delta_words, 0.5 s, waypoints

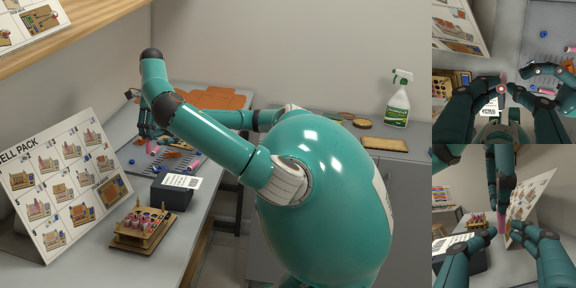R -156 713 1578, -49 2 -87, -87 -1 49, 22, tips 0 -20 145, 12 19 146, -12 19 147. L -171 674 1540, -2 100 -8, 29 8 95, 8, tips 0 12 145, 12 -14 146, -12 -13 147. Base. Camera 858, 2 41 91, 100 -6 0

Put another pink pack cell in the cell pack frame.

R left 3 down 17 away 101 tipaway 28 ccw 3 tipright 11 close 1t500500500i500500500m500500500 L right 15 up 3 near 141 tipaway 0 close 8t500490496i500507498m500509497 B500500500
